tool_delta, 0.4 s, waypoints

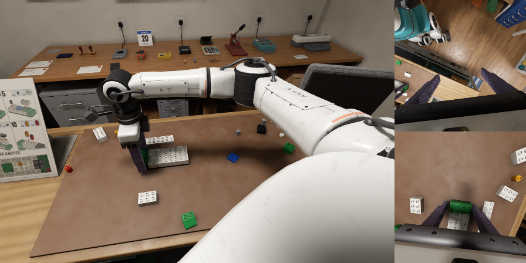R -177 475 385, 1 100 0, -15 0 99, 76. L -454 97 -147, 0 100 0, -73 0 -68, 128. Base. Head -43 43. Camera 1371, 0 68 73, 100 0 0

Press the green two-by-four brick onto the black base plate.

R499501489500500500500 L500500500 B500500500
